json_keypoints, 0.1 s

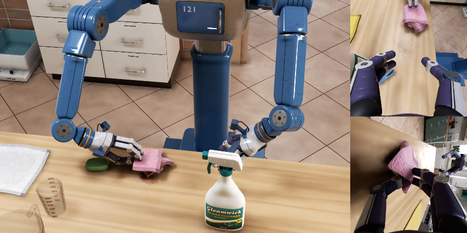R 601 -135 53, -14 84 -52, 0 53 85, 6, tips 0 -10 144, 12 14 147, -12 12 146. L 610 126 105, 0 -71 -71, -100 0 0, 54, tips 0 36 145, 12 -35 147, -12 -35 147. Camera 1586 227 1113, -73 -17 -66, -19 98 -5
{"right": {"points": [618.2, -236.0, 115.7, 601.0, -141.9, 42.0, 600.9, -128.1, 64.2], "thumb": [0.0, -10.5, 144.0], "index": [11.5, 13.7, 146.6], "middle": [-11.5, 11.8, 145.7]}, "left": {"points": [610.0, 210.6, 189.6, 572.7, 126.0, 104.5, 647.2, 126.0, 104.5], "thumb": [0.0, 36.3, 145.2], "index": [11.5, -35.1, 146.6], "middle": [-11.5, -35.3, 146.6]}}

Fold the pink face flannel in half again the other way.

{"right": {"points": [617.4, -233.5, 123.3, 600.9, -137.2, 52.8, 600.9, -126.6, 70.3], "thumb": [0.0, -7.4, 142.8], "index": [11.5, 9.5, 144.4], "middle": [-11.5, 9.2, 144.8]}, "left": {"points": [610.1, 210.6, 189.6, 572.8, 125.9, 104.5, 647.3, 125.9, 104.5], "thumb": [0.0, 36.9, 145.4], "index": [11.5, -34.2, 146.6], "middle": [-11.5, -35.4, 146.8]}}
